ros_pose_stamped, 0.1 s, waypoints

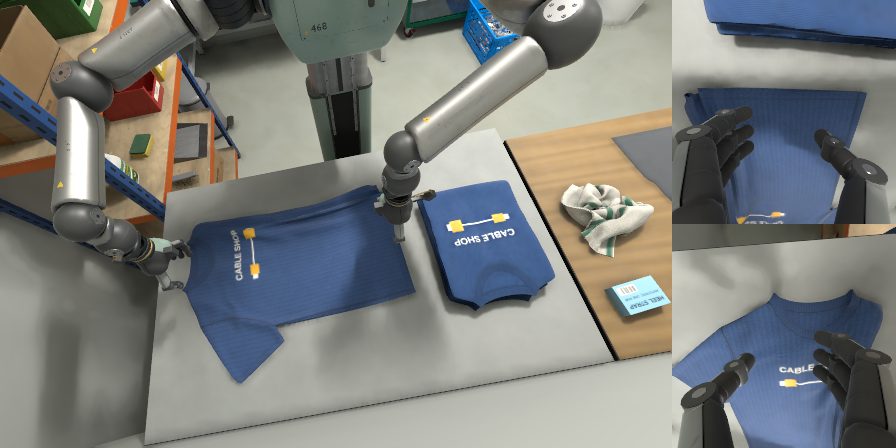R 484 -559 939, -1 0 -100, -100 1 1, 68, tips 0 -44 145, 23 42 146, 0 42 146, -23 42 146. L 482 39 938, -1 0 -100, 100 -2 -1, 70, tips 0 45 145, 23 -43 146, 0 -43 146, -23 -43 147. Base. Camera 817 -100 1709, -43 -1 -90, 18 98 -10
right_pose: {position: {x: 0.4836, y: -0.5591, z: 0.9392}, orientation: {x: 0.705, y: -0.709, z: -0.002, w: 0.002}}
right_gripper: {position: 0.0677}
right_thumb: {thumb_x: 0.0000, thumb_y: -0.0437, thumb_z: 0.1448}
right_index: {index_x: 0.0230, index_y: 0.0419, index_z: 0.1463}
right_middle: {middle_x: 0.0000, middle_y: 0.0418, middle_z: 0.1464}
right_ring: {ring_x: -0.0230, ring_y: 0.0418, ring_z: 0.1464}
left_pose: {position: {x: 0.4823, y: 0.0394, z: 0.9377}, orientation: {x: -0.714, y: -0.700, z: 0.003, w: 0.002}}
left_gripper: {position: 0.0697}
left_thumb: {thumb_x: 0.0000, thumb_y: 0.0446, thumb_z: 0.1448}
left_index: {index_x: 0.0230, index_y: -0.0433, index_z: 0.1464}
left_middle: {middle_x: 0.0000, middle_y: -0.0429, middle_z: 0.1462}
left_ring: {ring_x: -0.0230, ring_y: -0.0432, ring_z: 0.1468}
base: {forward: 0.0000, left: 0.0000, turn_left: 0.000}

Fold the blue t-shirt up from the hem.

right_pose: {position: {x: 0.4952, y: -0.5543, z: 0.9337}, orientation: {x: 0.706, y: -0.708, z: 0.003, w: -0.003}}
right_gripper: {position: 0.0687}
right_thumb: {thumb_x: 0.0000, thumb_y: -0.0443, thumb_z: 0.1448}
right_index: {index_x: 0.0230, index_y: 0.0423, index_z: 0.1463}
right_middle: {middle_x: 0.0000, middle_y: 0.0414, middle_z: 0.1464}
right_ring: {ring_x: -0.0230, ring_y: 0.0414, ring_z: 0.1465}
left_pose: {position: {x: 0.4932, y: 0.0360, z: 0.9328}, orientation: {x: -0.714, y: -0.701, z: -0.003, w: -0.003}}
left_gripper: {position: 0.0705}
left_thumb: {thumb_x: 0.0000, thumb_y: 0.0451, thumb_z: 0.1448}
left_index: {index_x: 0.0230, index_y: -0.0441, index_z: 0.1464}
left_middle: {middle_x: 0.0000, middle_y: -0.0433, middle_z: 0.1462}
left_ring: {ring_x: -0.0230, ring_y: -0.0441, ring_z: 0.1468}
base: {forward: 0.0003, left: 0.0006, turn_left: -0.001}
